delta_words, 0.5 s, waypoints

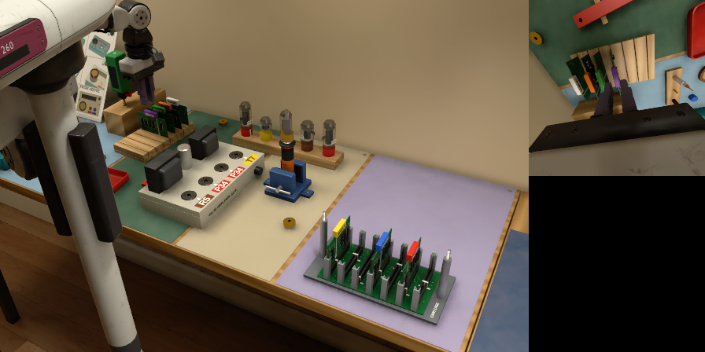R -335 620 1330, -1 100 1, -56 0 -83, 15. Base. Camera 751, -2 55 83, 100 4 0

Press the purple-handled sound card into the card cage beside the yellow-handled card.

R right 2 down 46 away 2 tipaway 0 close 15 B499500500
